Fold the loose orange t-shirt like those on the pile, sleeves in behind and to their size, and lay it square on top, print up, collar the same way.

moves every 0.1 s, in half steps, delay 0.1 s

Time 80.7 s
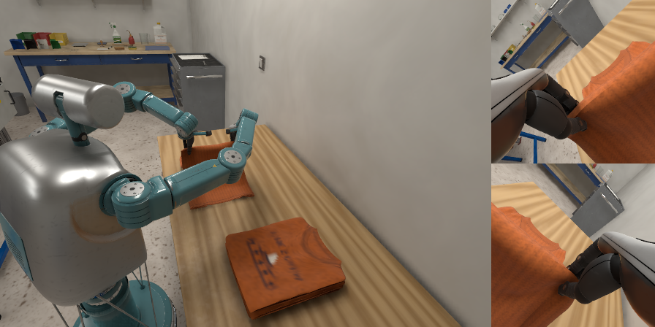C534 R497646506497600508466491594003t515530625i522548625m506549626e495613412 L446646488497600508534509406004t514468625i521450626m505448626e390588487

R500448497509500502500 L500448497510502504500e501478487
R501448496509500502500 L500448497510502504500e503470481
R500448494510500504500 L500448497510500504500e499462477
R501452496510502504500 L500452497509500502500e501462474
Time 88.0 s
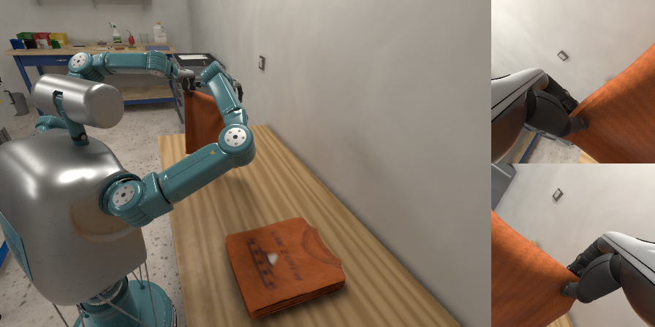C534 R496590490517594530547465581003t512531625i522548625m502550627e500582393 L449590516517594530454535418003t517467625i521448626m503449626e357565492

R490496496500510500500 L501496517500510500500
R491498498500510500500 L501498514500510500500
R491500498499508499500 L501498511500508500500
R496500499
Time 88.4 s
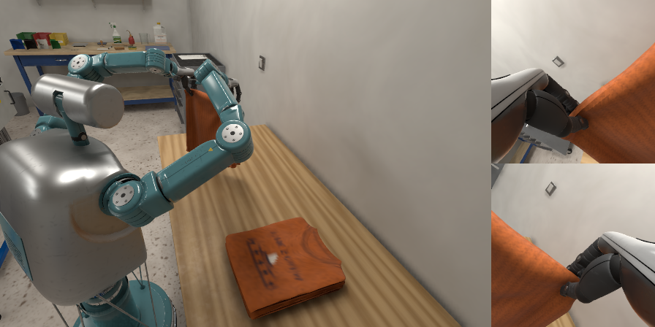C534 R494589490519594529553465577003t511531625i522548625m502550627e499581394 L449589520519594529447535423003t517467625i521448626m503449626e355567494

R500498500500502500500 L501500501499502499500
hold
hold
hold
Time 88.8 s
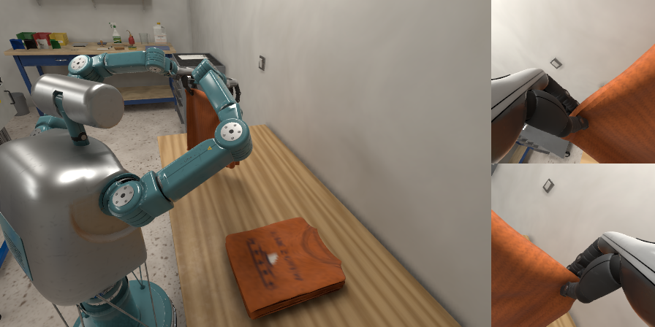C534 R494589489520594528555465576003t511531625i522548625m502550627e498580395 L450589521520594528446534423003t517467625i521448626m503449626e354567494

hold
hold
hold
hold
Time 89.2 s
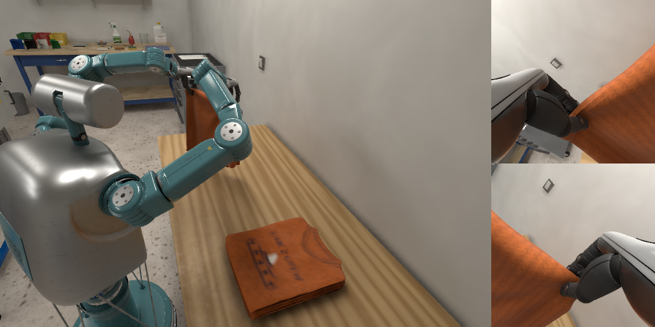C534 R494589489520594528555465576003t511531625i522548625m502550627e498580395 L449589521520594528446534423003t517467625i521448626m503449626e354567494

hold
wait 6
B500500499
B499496494
B497488483
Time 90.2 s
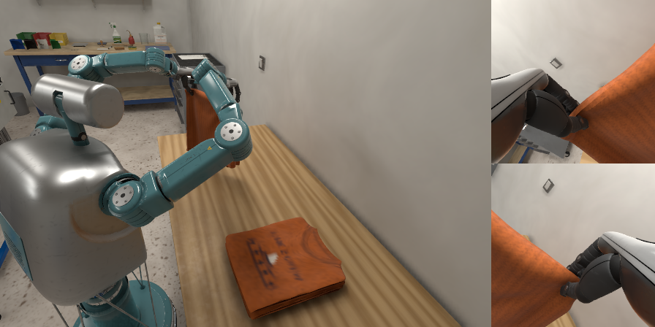C534 R494589489520594528555465576003t511531625i522548625m502550627e498580395 L450589521520594528446534423003t517467625i521448626m503449626e354567494

B495477469
B492468456
R505500494 L505498494501500501500 B489461446
B487455438
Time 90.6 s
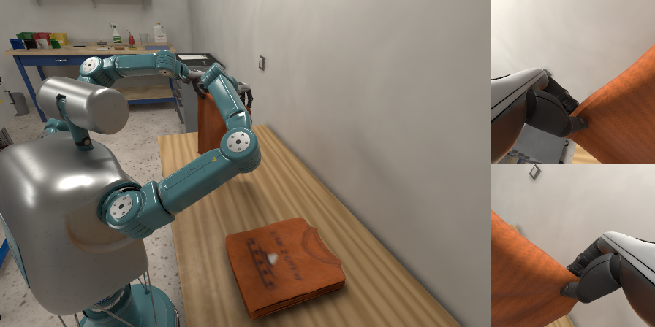C534 R509589471523594526562466571003t511531625i522548625m502550627e505580376 L468589506523594526439534428003t517467625i521448626m503450626e370567489

B486451432
B485449429
B485449428
B486450429
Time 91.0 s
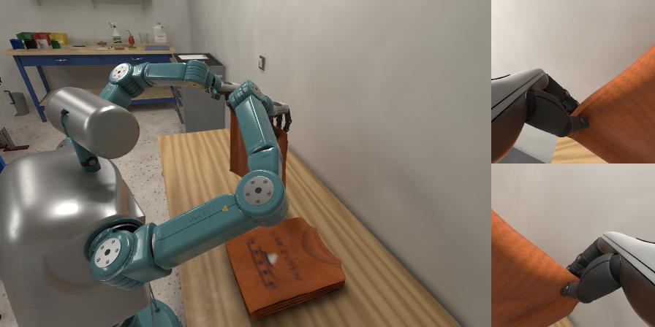C534 R538589423528594521575465556003t511531625i522548625m502550627e514580331 L505589466527594521426534443003t518467625i521448626m503450626e406567469

B486453434
B488457441
B490464449
B492472460
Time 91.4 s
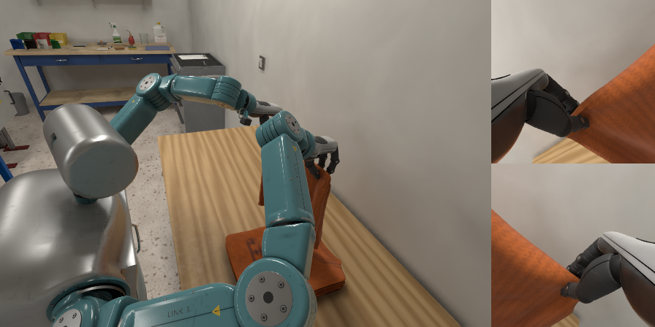C534 R556589370531594515585465540003t511531625i522548625m502550627e514580285 L532589419531594515415534459002t519466625i521448626m503450625e436567442

B495480472
L498500506 B498489486
hold
hold
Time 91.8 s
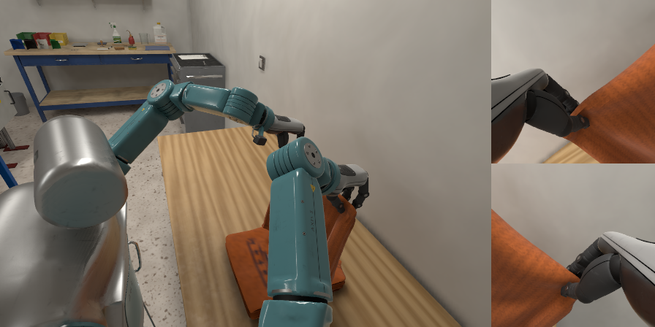C534 R560589345533594512588465532003t510531625i522548625m502550627e510580265 L541589396532594512412534467002t519466625i521448626m503450625e448567428

hold
hold
hold
hold
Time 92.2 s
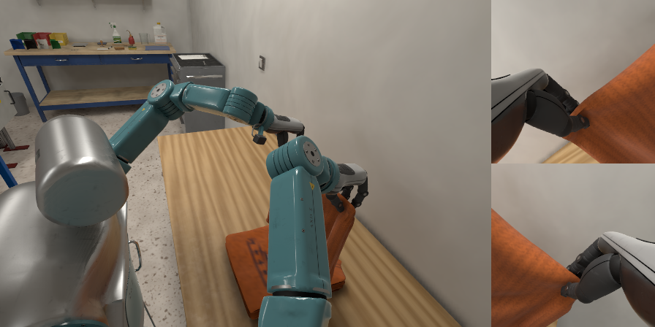C534 R560589346533594512588465532003t510531625i522548625m502550627e510580266 L541589397532594512412534467002t519466625i521448626m503450625e447567429

hold
hold
hold
hold
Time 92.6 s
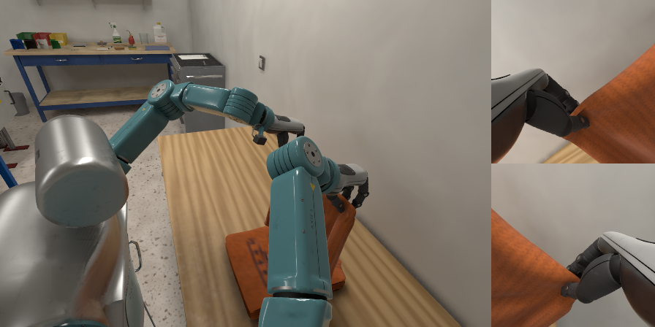C534 R560589346533594512588465532003t510531625i522548625m502550627e510580265 L541589397532594512412534467002t519466625i521448626m503450625e447567429

hold
hold
hold
hold
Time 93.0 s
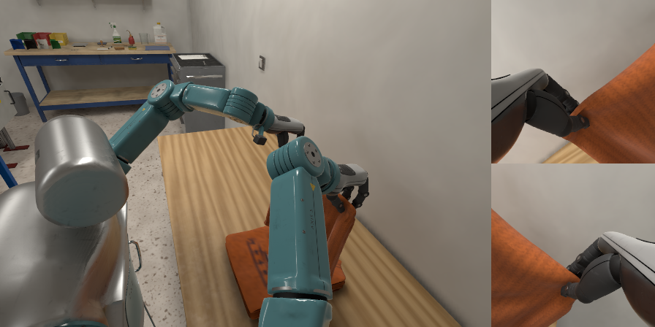C534 R560589346533594512588465532003t510531625i522548625m502550627e510580265 L541589397532594512412534467002t519466625i521448626m503450625e447567429

hold
hold
hold
hold
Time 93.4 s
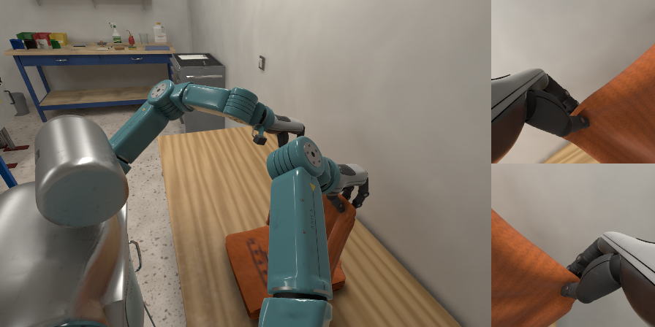C534 R560589346533594512588465532003t510531625i522548625m502550627e510580265 L541589397532594512412534467002t519466625i521448626m503450625e447567429

hold
hold
hold
hold
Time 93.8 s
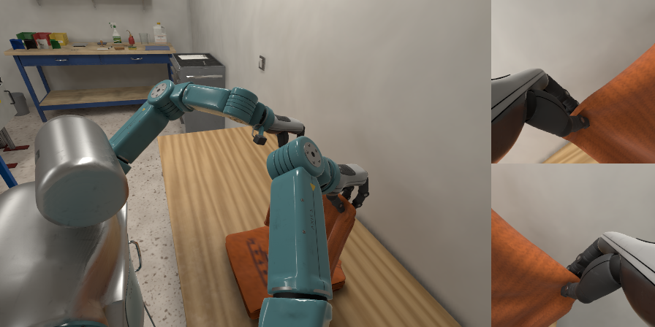C534 R560589346533594512588465532003t510531625i522548625m502550627e510580265 L541589397532594512412534467002t519466625i521448626m503450625e447567429

hold
hold
hold
hold
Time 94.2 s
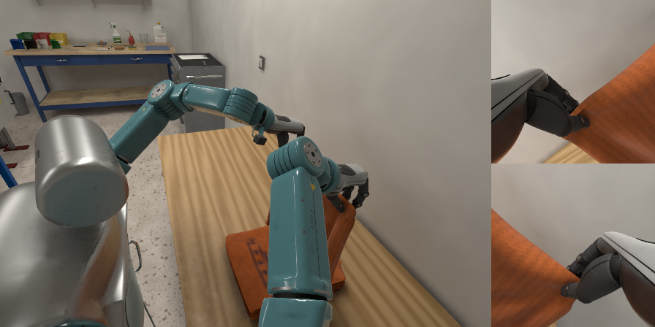C534 R560589346533594512588465532003t510531625i522548625m502550627e510580265 L541589397532594512412534467002t519466625i521448626m503450625e447567429

hold
hold
hold
R510500506 L510500506501500499500
R523500513500500497500 L525500514
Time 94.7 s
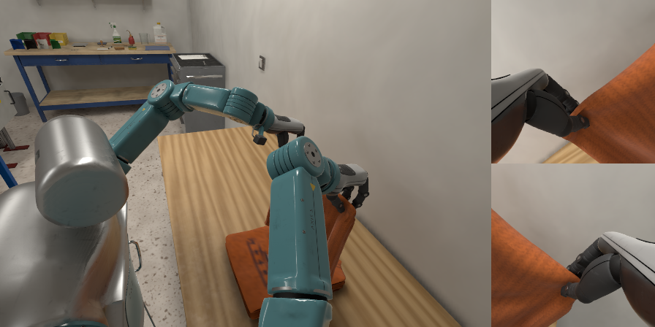C534 R560589346533594512588465532003t510531625i522548625m502550627e510580265 L541589397532594512412534467002t519466625i521448626m503450625e447567429

R537502519501500496500 L537502519501500496500
R541502523502500494500 L542500522502502494500
R545500524502502494500 L547500526502502494500
R550500525502500494500 L553502528501500493500
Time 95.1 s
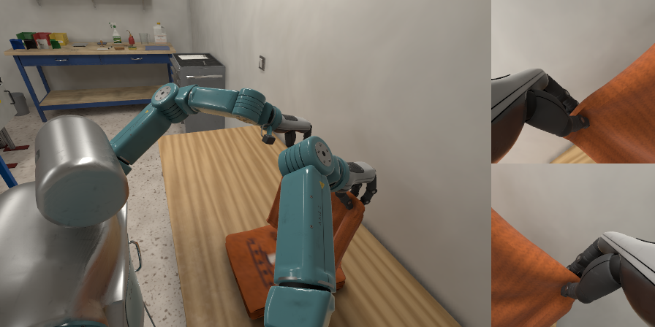C534 R567589350535593512587463532003t510531625i522548625m502550627e511581270 L548589401534593513413537468002t519466625i521448626m503450625e451570428

R555502528504500493500 L557502529502500491500
R558504528502500491500 L560502529504502493500e526516480
R558502528504502490500 L560502526504502493500e528516474
R558502528504502490500 L560502526504502490500e531520474
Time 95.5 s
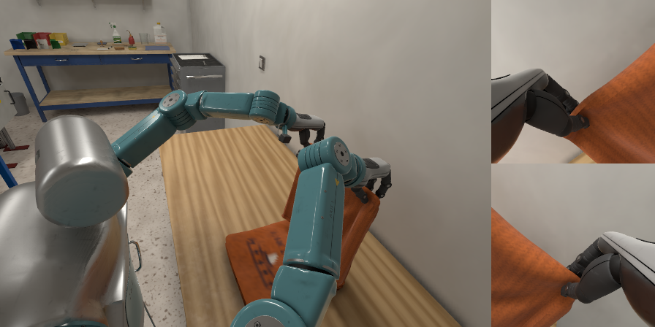C534 R579590356539591513586459531003t510531625i522548625m502550627e512583278 L560590407539591514414541469002t519466625i521448626m503450625e456574424

R558504525502500491500 L558506525504500490500e531522471
R556508521502500491500 L557508524502500491500
R552516517505500491500 L552514520502500491500
R548522516505500491500 L549522517502500491500
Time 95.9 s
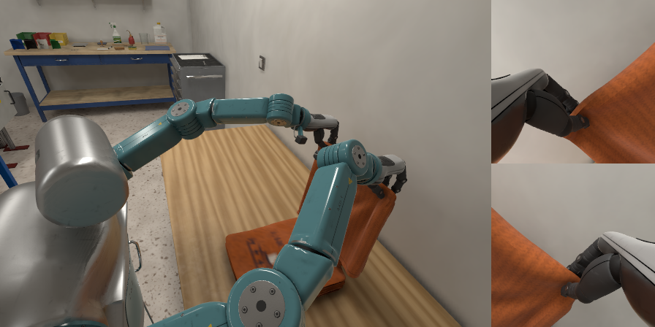C534 R591591361544589515584454530003t510531625i522548625m502550627e512586289 L573591412544589515416546470002t519466625i521448626m503450625e463578417

R541528515502500491500 L543528514502500491500
R536530513501500493500 L538530512504500493500
R530526511502500494500 L530526511502500494500
R522520509 L523522507502500494500
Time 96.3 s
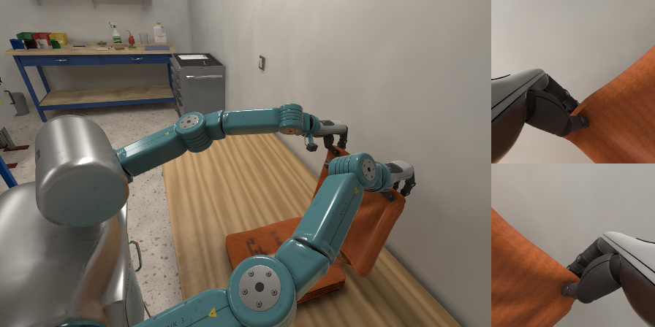C534 R600596364548586517581449529002t510532625i522548625m502551627e511590297 L582596415548586517419551471002t519466625i521448626m503450625e469585411

R512512505 L512512505
R503504503500500497500
hold
hold
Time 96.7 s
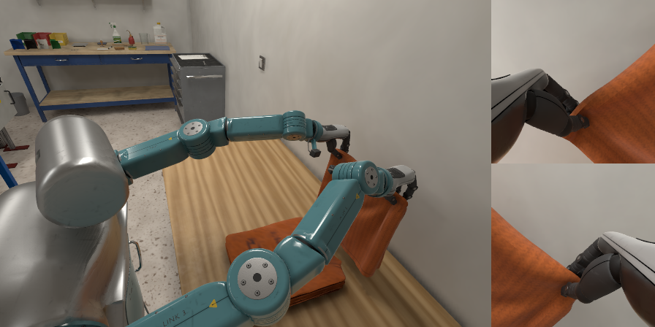C534 R603599366550585517580447529002t510532625i522548625m502551627e511592300 L585599417550585518420553472002t519466625i521448626m503450625e471588409

hold
hold
L500500500
hold
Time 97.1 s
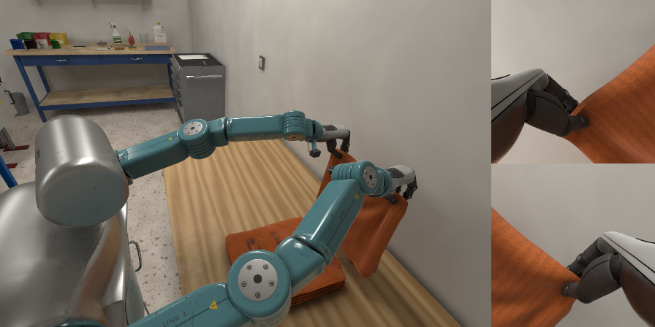C534 R603599365550585517580447528002t510532625i522548625m502551627e511592300 L585599416550585518420553472002t519466625i521448626m503450625e471588409

hold
hold
hold
hold
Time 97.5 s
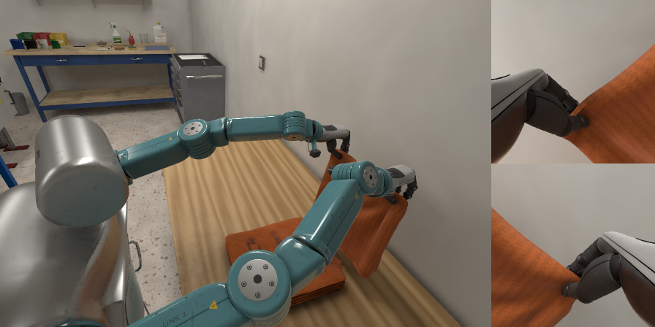C534 R603599365550585517580447528002t510532625i522548625m502551627e511592300 L585599416550585518420553472002t519466625i521448626m503450625e471588409

R494516498 L494516498
R484534494e518508452 L487534494
R477538490501500501500 L478538491
R468530488 L470530489
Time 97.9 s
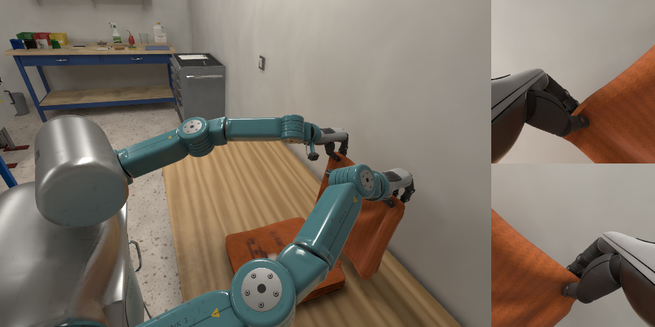C534 R602603365550585517580447528002t510532625i522548625m502551627e513593295 L584603416550585518420553472002t519466625i521448626m503450625e469588413

R457522486 L457522486
R448518483 L447516482e465478549
R441516479 L441514479e460474545
R436516478 L438514477
